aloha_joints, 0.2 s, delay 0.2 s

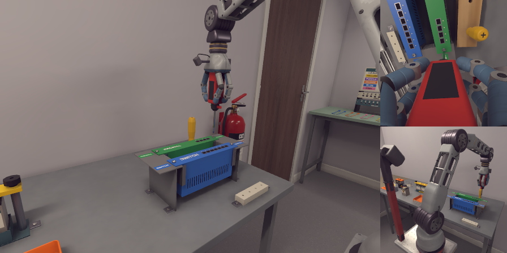R joints 12 22 87 0 71 -2, 844 -117 279, 0 -1 -100, 99 -16 0, 35, tips 19 -26 146, 18 25 146, -18 27 146, -18 -25 146. Torso joints 379. Base. Camera 336 412 377, 74 -61 -27, -63 -78 3
[0.205, 0.383, 1.525, -0.009, 1.236, -0.040, 0.28, 0.019, -0.026, 0.146, 0.018, 0.025, 0.146, -0.018, 0.027, 0.146, -0.018, -0.025, 0.146, 0.379, 0.000, 0.000, 0.000]

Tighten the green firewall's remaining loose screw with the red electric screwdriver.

[0.205, 0.396, 1.550, -0.009, 1.198, -0.039, 0.15, 0.019, -0.001, 0.137, 0.020, -0.006, 0.133, -0.016, -0.007, 0.132, -0.016, 0.008, 0.132, 0.379, 0.000, 0.000, 0.000]
